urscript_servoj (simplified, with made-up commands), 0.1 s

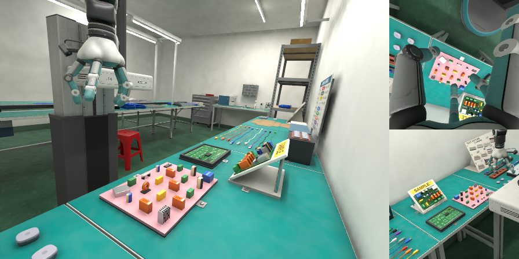R joints 34 15 125 0 40 -96, 406 -233 230, 0 0 -100, 46 89 0, 81, tips 0 -56 147, 113 -37 129, 26 36 146, -26 36 146, -113 -37 129. Torso joints 781. Base. Camera 850 -522 275, -47 86 -22, 86 50 9
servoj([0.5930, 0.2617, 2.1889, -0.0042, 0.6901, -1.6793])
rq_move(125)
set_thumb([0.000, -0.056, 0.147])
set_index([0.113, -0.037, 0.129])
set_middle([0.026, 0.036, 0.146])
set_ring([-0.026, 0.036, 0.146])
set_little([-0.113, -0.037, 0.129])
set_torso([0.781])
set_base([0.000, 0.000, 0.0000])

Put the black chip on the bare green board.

servoj([0.5365, 0.2836, 2.2004, 0.0017, 0.6560, -1.5052])
rq_move(156)
set_thumb([0.000, -0.045, 0.146])
set_middle([0.020, 0.027, 0.134])
set_ring([-0.020, 0.027, 0.134])
set_base([0.000, 0.000, 0.0006])
